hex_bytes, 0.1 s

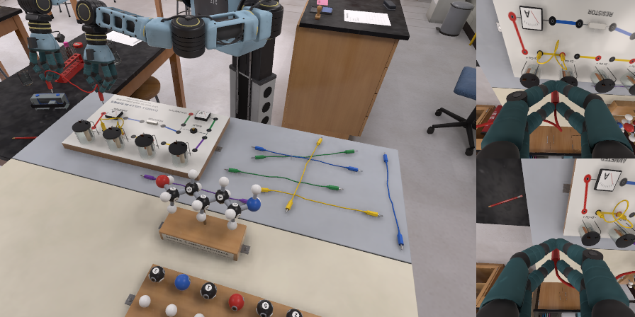R -622 511 902, -6 95 -31, 98 0 -21, 0, tips 19 -4 131, 19 6 132, -19 8 132, -19 -8 132. L -434 522 852, -6 95 -30, 98 0 -21, 0, tips 19 5 130, 19 -6 131, -19 -9 130, -19 8 130. Base. Camera 1585, 1 70 71, 100 -2 0

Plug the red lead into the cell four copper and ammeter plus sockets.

800800800800800800FF38008008008008008008008008008008008007FE7FD802800800800FFF80080080080080080080080080080080080088373F7AB
